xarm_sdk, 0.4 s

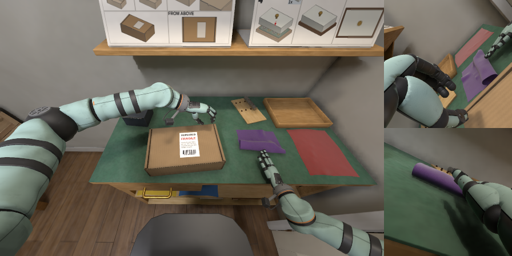R 361 -292 -23, 53 28 -80, 85 -26 46, 22, tips 47 87 63, 22 117 86, 4 126 90. L 495 -62 144, 2 -39 -92, -3 92 -39, 29, tips 12 -19 104, 18 -60 105, 3 -60 105. Base. Head 0 43. Camera 154 -1 537, 62 0 -79, 0 -100 0
right.set_servo_cartesian([361.1, -291.6, -23.1, 150.1, -21.9, 84.9])
right.set_gripper_position(231)
right.move_thumb(47.1, 86.9, 63.0)
right.move_index(22.1, 117.0, 85.7)
right.move_middle(3.9, 125.8, 89.6)
left.set_servo_cartesian([495.1, -61.9, 144.0, -157.0, 0.1, -177.9])
left.set_gripper_position(301)
left.move_thumb(12.4, -18.9, 104.2)
left.move_index(17.8, -60.0, 105.0)
left.move_middle(3.1, -60.2, 104.9)
base.move(0.0, 0.0, 0.0)
head.move(-0.1, 43.0)

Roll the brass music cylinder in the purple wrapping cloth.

right.set_servo_cartesian([361.2, -291.6, -10.9, 151.1, -20.4, 85.0])
right.set_gripper_position(229)
right.move_thumb(47.1, 87.0, 63.1)
right.move_index(22.2, 120.1, 81.5)
right.move_middle(3.9, 127.1, 87.3)
left.set_servo_cartesian([495.1, -61.8, 144.0, -156.9, 0.1, -177.9])
left.set_gripper_position(304)
left.move_thumb(12.6, -19.5, 104.3)
left.move_index(17.8, -59.4, 105.0)
base.move(0.0, -0.1, 0.0)
head.move(-0.2, 43.0)
